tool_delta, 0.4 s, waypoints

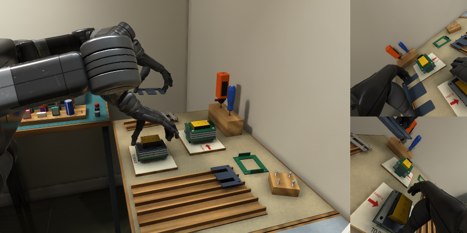R -68 449 784, 10 99 -6, 95 -8 31, 96, tips 16 -24 117, 21 92 125, 4 93 125, -13 117 115, -28 114 95. L -75 327 941, 0 100 -1, -96 0 -29, 91, tips 16 25 117, 21 -82 125, 4 -81 126, -13 -117 116, -28 -112 96. Base. Camera 529, 0 42 91, 100 0 0

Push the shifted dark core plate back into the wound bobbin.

R503502522t500500500i500500500m500500500r500500500l500500500 L500500500500500500485t499497501i500510499m499509498r500500500l500499499 B500500500
